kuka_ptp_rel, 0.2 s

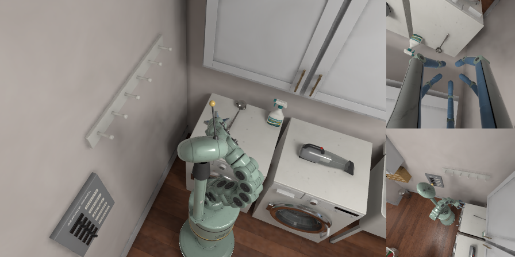R joints -16 -13 7 28 -46 28 -1, 314 -143 521, 56 -37 -74, 82 41 41, 47, tips 0 -30 191, 28 -9 191, 17 24 191, -17 24 191, -28 -9 191. Torso joints 197. Camera -459 339 1840, 50 -22 -84, -38 -92 1

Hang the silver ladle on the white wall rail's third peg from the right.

PTP_REL {A1 1.58, A2 0.46, A3 0.87, A4 0.13, A5 -1.23, A6 -0.25, A7 0.35}
GRIP(47.0)
